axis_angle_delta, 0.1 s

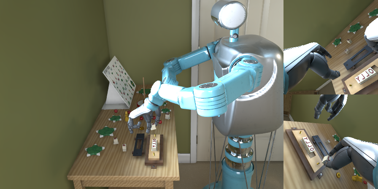R 467 101 99, 2 1 -100, 92 40 2, 8, tips 15 28 124, 16 57 126, 6 45 63. L 512 245 149, 0 0 -100, -100 -1 0, 37, tips 15 -11 124, 15 -83 125, 6 -43 74. Base. Camera 373 1208 729, 11 -92 -38, -99 -9 -7

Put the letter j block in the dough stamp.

right position: -0.3 1.6 0.0; rotation: 0.05 -0.28 -0.96 9.4; gripper: 0.0; thumb: 0.1 1.5 -0.4; index: 0.2 -1.4 -0.5; middle: 0.0 0.0 0.0
left position: 1.1 1.3 0.9; rotation: 0.63 -0.77 -0.03 0.1; gripper: 3.7; thumb: 0.0 0.0 0.0; index: 0.0 -0.1 0.0; middle: 0.0 -0.1 0.0
base: 0.0 0.0 0.0
